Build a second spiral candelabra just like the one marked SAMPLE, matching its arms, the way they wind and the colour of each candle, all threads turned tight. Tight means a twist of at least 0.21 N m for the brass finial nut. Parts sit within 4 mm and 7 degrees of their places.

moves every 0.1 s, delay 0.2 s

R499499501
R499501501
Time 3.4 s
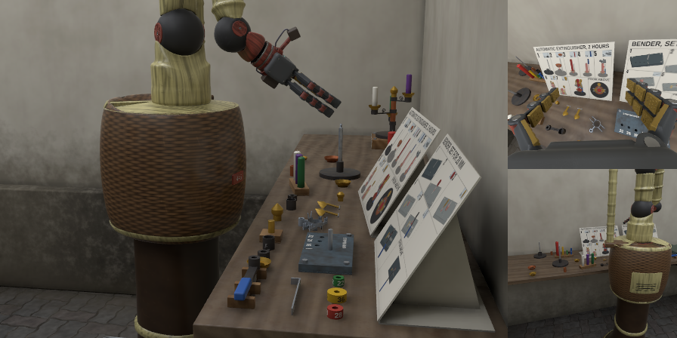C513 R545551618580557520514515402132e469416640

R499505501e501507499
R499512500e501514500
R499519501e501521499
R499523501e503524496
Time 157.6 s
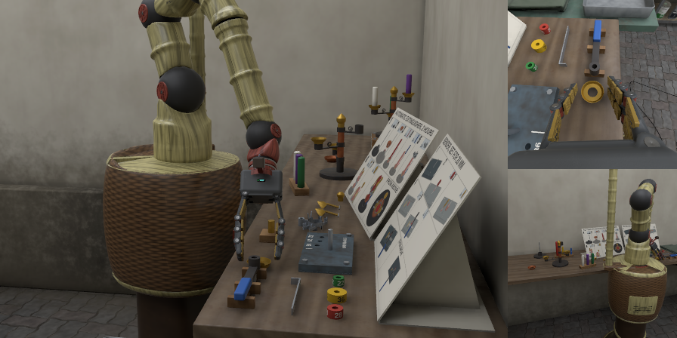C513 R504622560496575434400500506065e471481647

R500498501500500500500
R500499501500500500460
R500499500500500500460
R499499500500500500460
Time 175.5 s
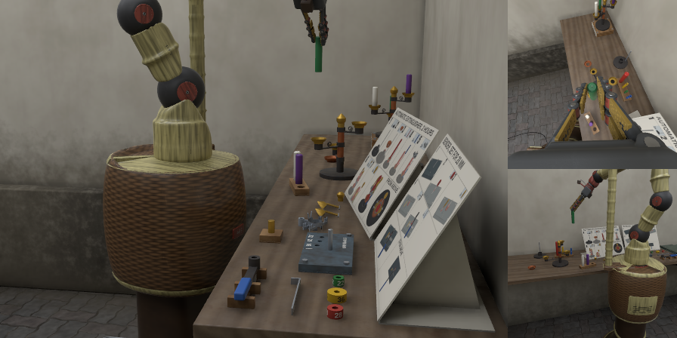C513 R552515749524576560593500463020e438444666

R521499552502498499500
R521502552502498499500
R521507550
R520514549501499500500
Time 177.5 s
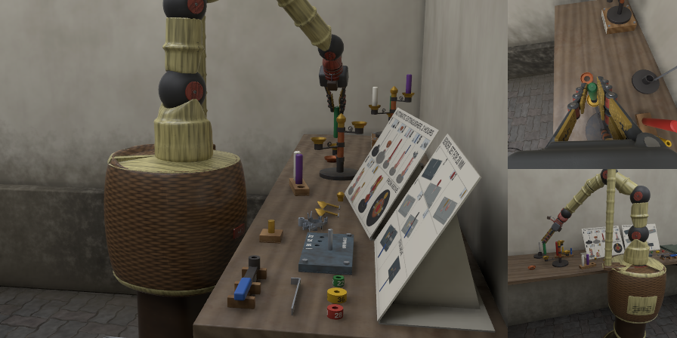C513 R573576800517576563596500473020e492464703

R498505499
R499511498500500501500
R499514498
R499512498
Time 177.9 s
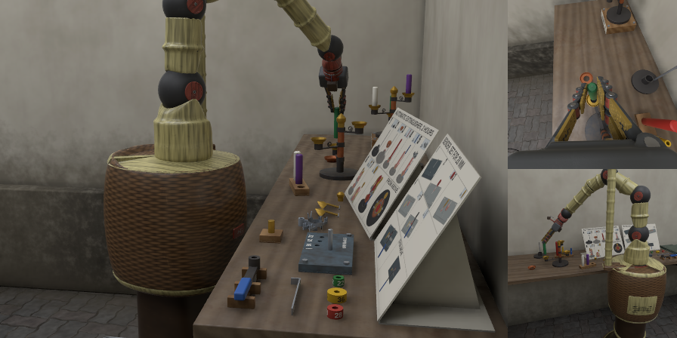C513 R573577800517576563596500473020e493464704

R498509498
R498506498
R498505499
R498507500
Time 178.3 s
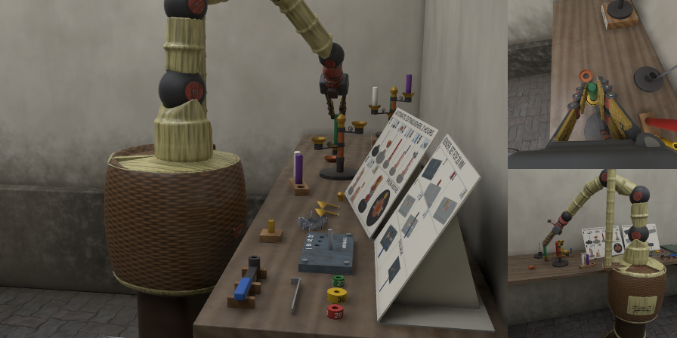C513 R573583800517576563596501473020e494467705

R498510500
R499512499
R499512499
R499510499
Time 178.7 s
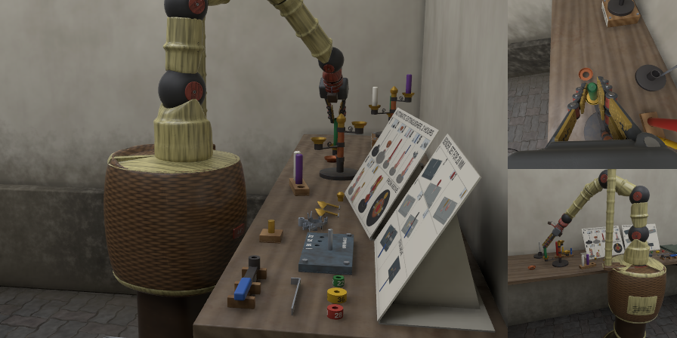C513 R573587800517576563596501473020e496469706

hold
R498500500
hold
hold
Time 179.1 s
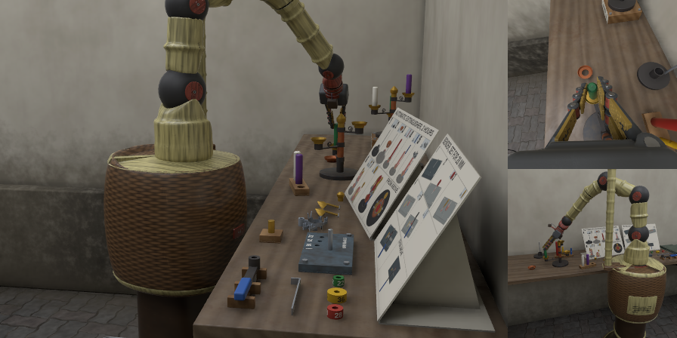C513 R573591800517576563596501473020e497472706

R499498499500500500512
hold
hold
hold
hold
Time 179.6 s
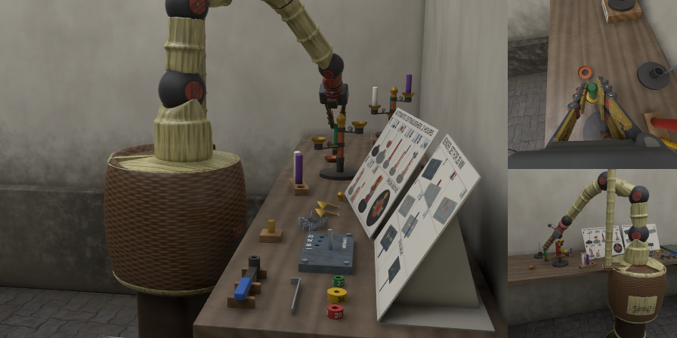C513 R573591800517576563596501473020e497472707

hold
hold
hold
hold
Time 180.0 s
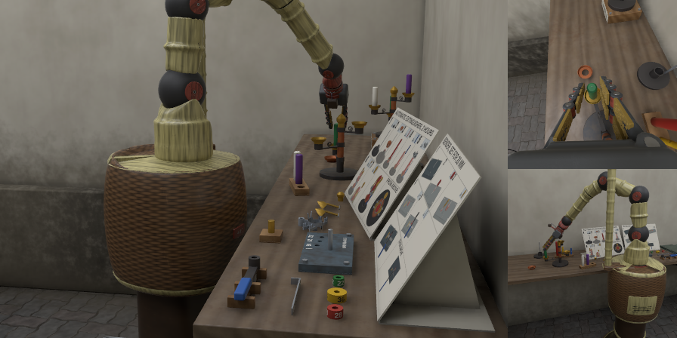C513 R573591800517576563596501473032e497472707

hold
R497489495e497499497
R495478490e492492491
R493464484500499500500e487484486
R492456480500498500500
R490453476500497500500
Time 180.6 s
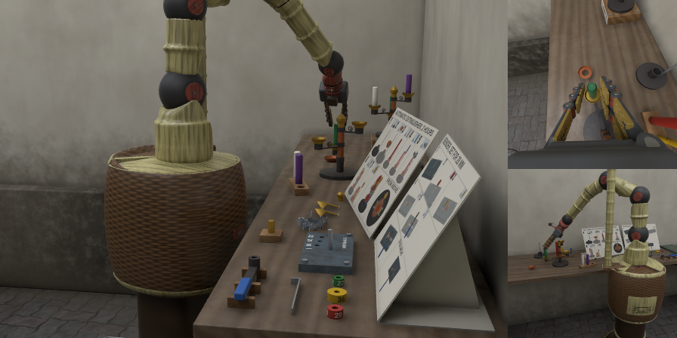C513 R573589799517576563596501473032e494470704

R486454474500495500500
R484454472500494500500
R481457468499494500500
R478463463499494501500
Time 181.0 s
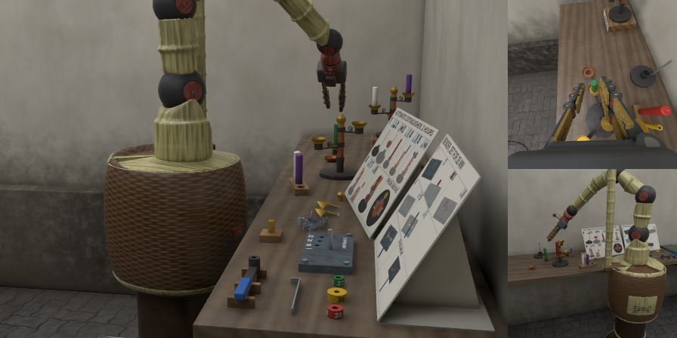C513 R569569789515575564597500477032e485460695

R476468460499494501500
R475475456500494501500
R474480454500494501500
R473488452499494501500
